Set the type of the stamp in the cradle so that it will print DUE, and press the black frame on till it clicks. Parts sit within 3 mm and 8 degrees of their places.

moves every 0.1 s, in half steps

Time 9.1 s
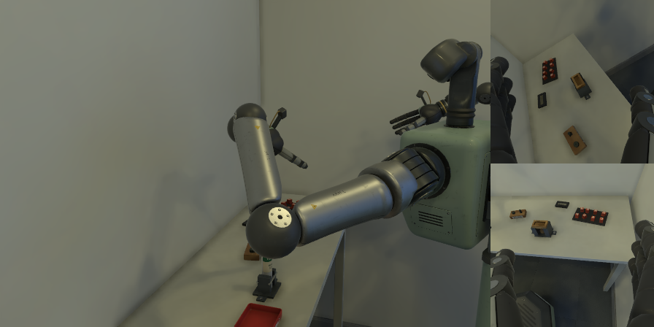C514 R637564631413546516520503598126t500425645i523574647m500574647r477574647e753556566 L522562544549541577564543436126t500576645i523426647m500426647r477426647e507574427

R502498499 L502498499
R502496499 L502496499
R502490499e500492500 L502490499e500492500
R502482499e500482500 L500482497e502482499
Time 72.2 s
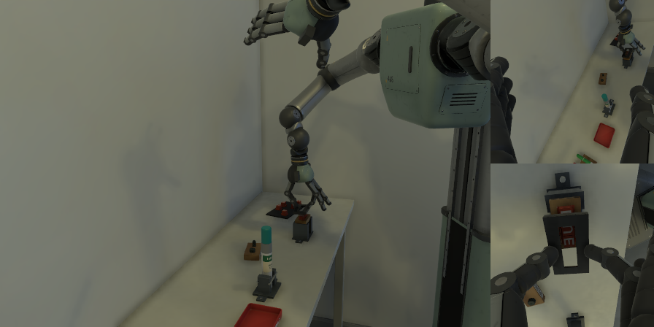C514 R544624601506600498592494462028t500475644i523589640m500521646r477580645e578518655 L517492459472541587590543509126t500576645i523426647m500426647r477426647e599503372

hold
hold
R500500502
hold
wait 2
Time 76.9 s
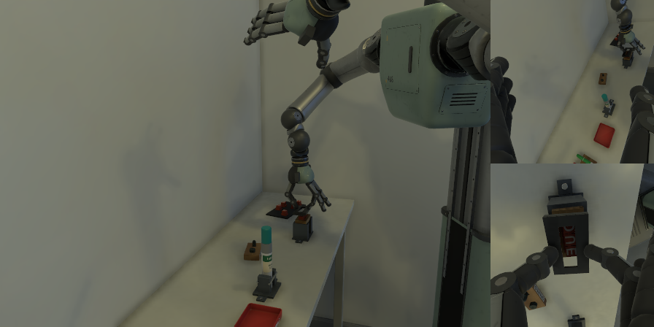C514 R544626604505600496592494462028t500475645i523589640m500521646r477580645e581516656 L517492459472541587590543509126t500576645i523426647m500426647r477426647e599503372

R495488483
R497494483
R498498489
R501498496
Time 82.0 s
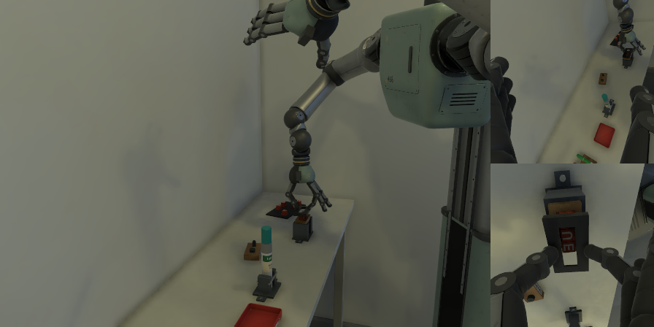C514 R545627603503600491593494464028t500475645i523589640m500521646r477580645e583514657 L517492459472541587590543509126t500576645i523426647m500426647r477426647e599503372

R505514507
R501510504
R502506502
R502504500
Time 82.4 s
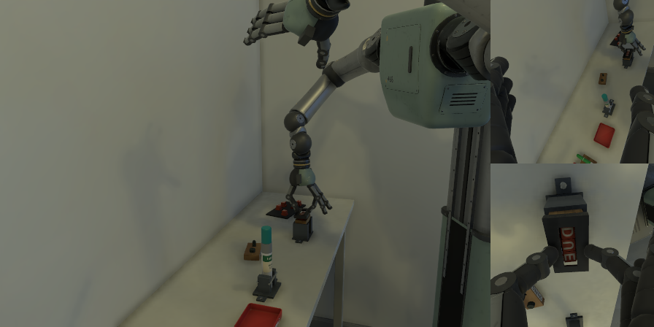C514 R545630605503600492593494463028t500475645i523589640m500521646r477580645e583516657 L517492459472541587590543509126t500576645i523426647m500426647r477426647e599503372

hold
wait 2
R502500500
R502504500
R502506502498500500500
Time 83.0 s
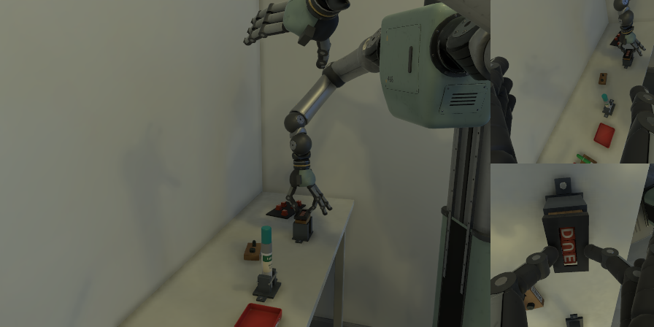C514 R545630605503600492593494463028t500475645i523589640m500521646r477580645e583516657 L517492459472541587590543509126t500576645i523426647m500426647r477426647e599503372

R502502502496500501500
R501500504495500503500
R502502502
R502502498
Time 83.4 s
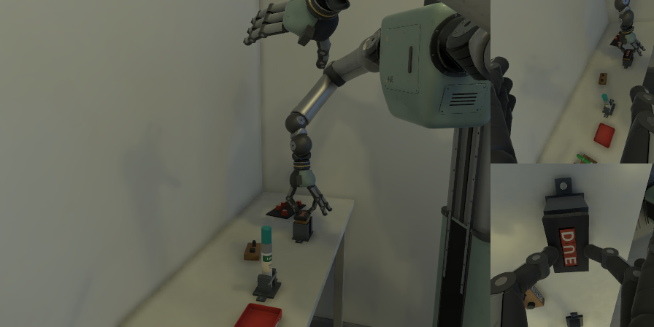C514 R545631605502599489593494464028t500475645i523589640m500521646r477580645e584515657 L517492459472541587590543509126t500576645i523426647m500426647r477426647e599503372

hold
R503502496
R502504498502500500500
R502506498504500503500
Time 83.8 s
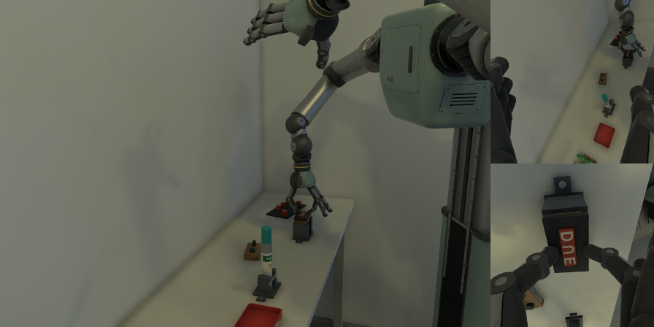C514 R545632605502599490593494464028t500475645i523589640m500521646r477580645e584516657 L517492459472541587590543509126t500576645i523426647m500426647r477426647e599503372

R502506498507500507500
R504508499507500507500
R504506499503500505500
R504506501
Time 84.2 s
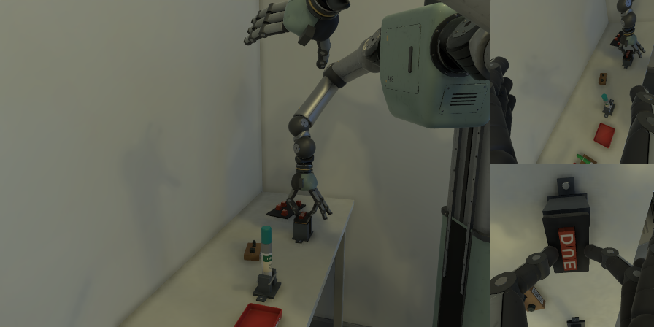C514 R545633604498600493593500463028t500475644i523589640m500521646r477580645e584517657 L517492459472541587590543509126t500576645i523426647m500426647r477426647e599503372

R502498500
hold
hold
hold
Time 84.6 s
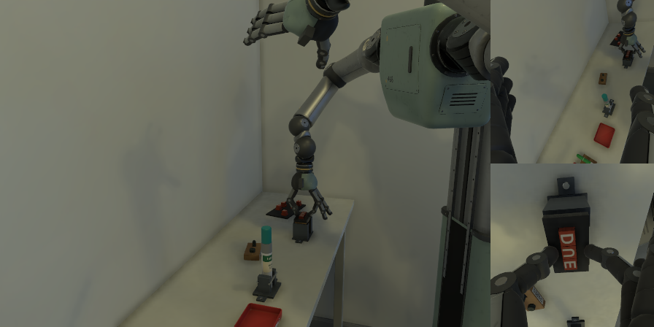C514 R545633604498600493593500463028t500475645i523589640m500521646r477580645e584517657 L517492459472541587590543509126t500576645i523426647m500426647r477426647e599503372

hold
hold
hold
R502504500t500516495m500478491r500499500
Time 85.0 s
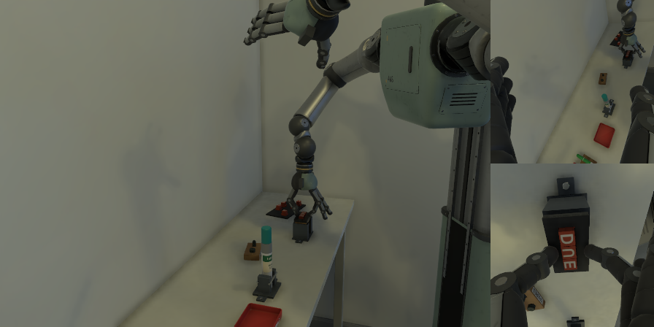C514 R545633604498600493593500463028t500475644i523589640m500521646r477580645e584516657 L517492459472541587590543509126t500576645i523426647m500426647r477426647e599503372

R502510500t500517494m500476490
R504512501m500475489r500499500
R504518501r500499500
R504522501
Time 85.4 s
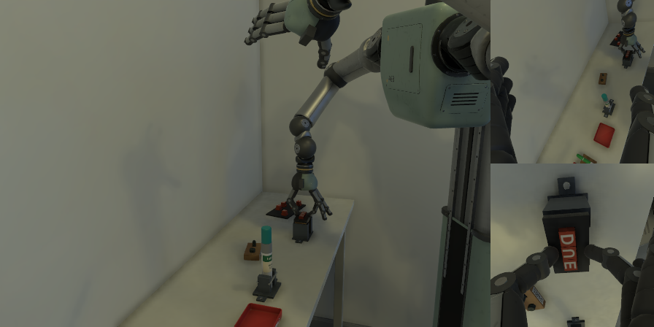C514 R545634604497600494593500463028t500476644i523589640m500521645r477578645e584517657 L517492459472541587590543509126t500576645i523426647m500426647r477426647e599503372

R504526501500500498500
hold
hold
R504518501m500475491
R504512501t500508498i500504497m500485496r500507497
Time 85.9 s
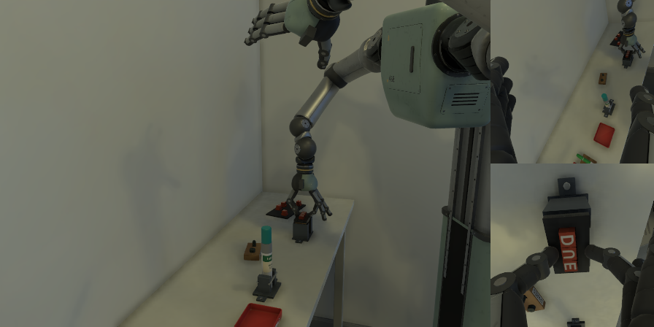C514 R545634604497600494593501463028t500476644i523589640m500522645r477578645e584517657 L517492459472541587590543509126t500576645i523426647m500426647r477426647e599503372

R504508501t500492501i500508494m500505501r500517491
R504504501t500481501m500520501r500519489
R504500501t500478501i500513489m500523501r500516489
R502498500t500476501m500522501r500511492
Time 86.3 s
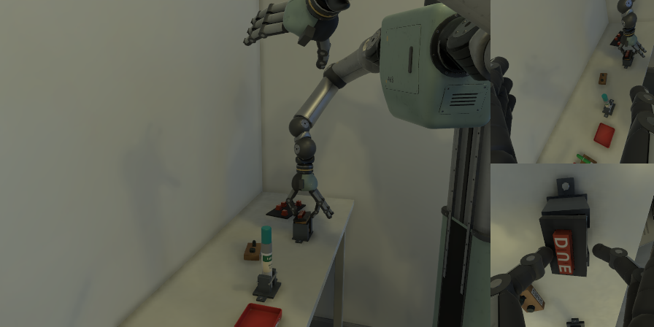C514 R546634604498600494593500463052t500465645i523594636m500535646r477595635e584517657 L517492459472541587590543509126t500576645i523426647m500426647r477426647e599503372

R502496500m500509500r500507494
Rt500495500i500507494m500502500
R502496500t500501500i500506494
R502494500t500503500i500504496
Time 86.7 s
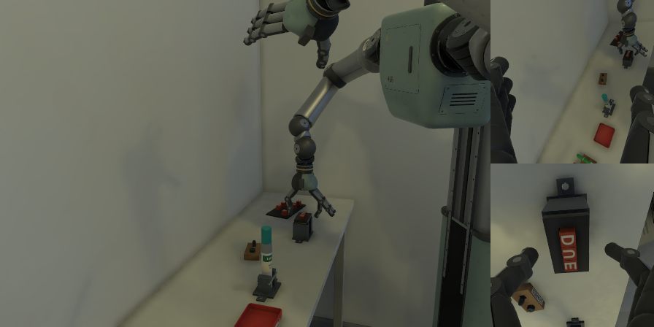C514 R546633604498600494593500463074t500452645i523601631m500544646r477602629e584517657 L517492459472541587590543509126t500576645i523426647m500426647r477426647e599503372

R502484500t500503500
R502472500i500504497
R504454499502500502500i500504496
R509438498505500505500
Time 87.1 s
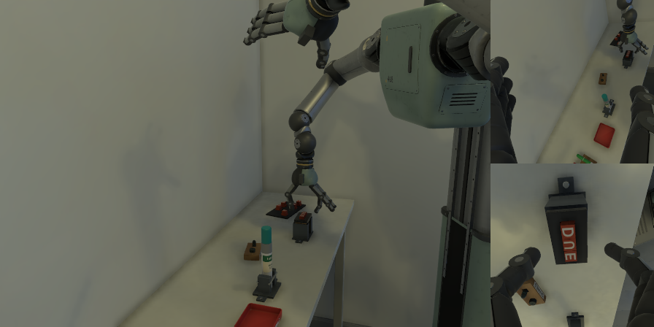C514 R546628604497600494593500463071t500455645i523602630m500544646r477602629e585513658 L517492459472541587590543509126t500576645i523426647m500426647r477426647e599503372

R516426493511500508500i500501499
R523420488512500511500
R530432486512500509500
R531446486511500508500
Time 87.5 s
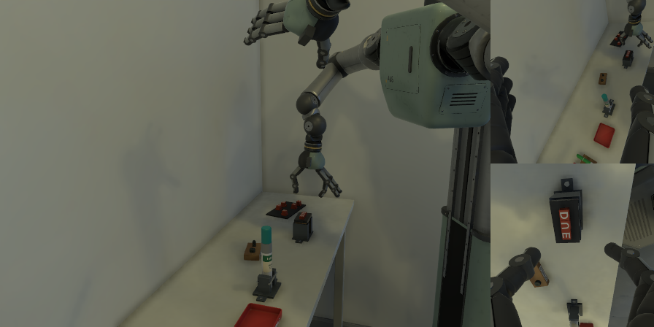C514 R550612602491600502593509464071t500455645i523603629m500544646r477602629e588507660 L517492459472541587590543509126t500576645i523426647m500426647r477426647e599503372

R527464487507500506500
R522478490505500503500
R513490495504500503500
hold
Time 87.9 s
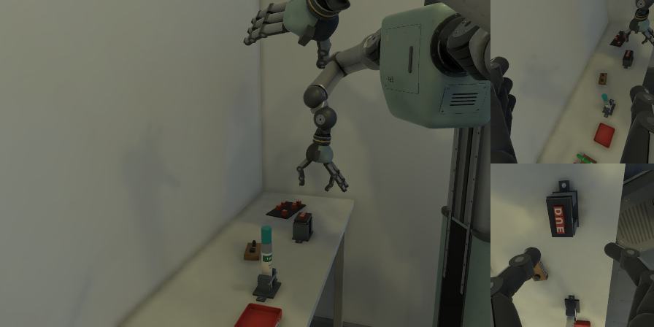C514 R554606600487599506592514464071t500455645i523603629m500544646r477602629e588507660 L517492459472541587590543509126t500576645i523426647m500426647r477426647e599503372

hold
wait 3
R504500499
hold
hold
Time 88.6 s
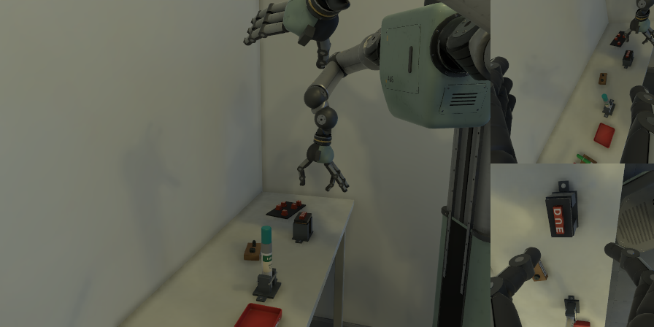C514 R555606600487599507592514464071t500455645i523603629m500544646r477602629e587507660 L517492459472541587590543509126t500576645i523426647m500426647r477426647e599503372

R502500500
hold
hold
hold
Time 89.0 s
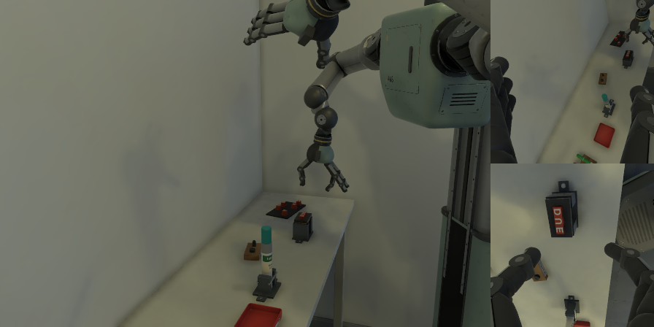C514 R555606600487599507592514464071t500455645i523603629m500544646r477602629e587507660 L517492459472541587590543509126t500576645i523426647m500426647r477426647e599503372

hold
hold
hold
hold
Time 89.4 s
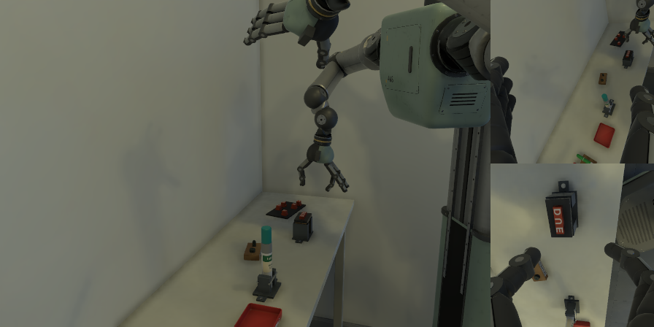C514 R555606600487599507592514464071t500455645i523603629m500544646r477602629e587507660 L517492459472541587590543509126t500576645i523426647m500426647r477426647e599503372

done
